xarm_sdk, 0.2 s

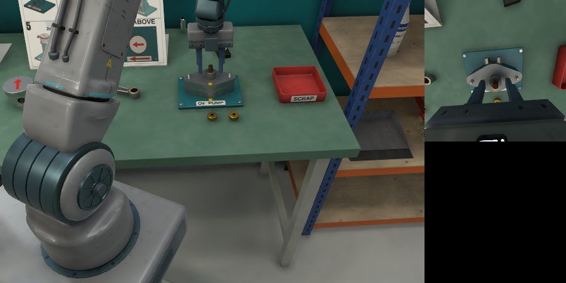R 589 1 86, 0 0 -100, 45 -89 0, 44. Base. Camera -134 -303 625, 64 26 -73, 38 -92 0
arm.set_servo_cartesian([589.2, 1.3, 86.3, 180.0, -0.1, 26.5])
arm.set_gripper_position(343)
base.move(0.0, 0.0, 0.0)

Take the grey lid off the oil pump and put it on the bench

arm.set_servo_cartesian([588.3, 1.3, 72.2, 179.9, 0.0, 26.5])
arm.set_gripper_position(367)
